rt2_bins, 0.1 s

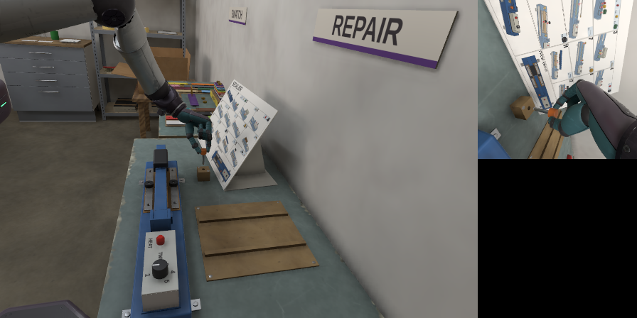R 617 214 112, 16 -60 -79, 97 26 0, 6, tips 15 31 124, 16 60 125, 6 45 62, -10 43 56, -22 42 51. Base. Camera 497 -621 511, 25 86 -45, 97 -24 8

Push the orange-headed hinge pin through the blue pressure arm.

0 128 128 137 134 120 122 255 128 128 128 128 128 128 128 128 128 128 128 128 128 128 128 128 128 128
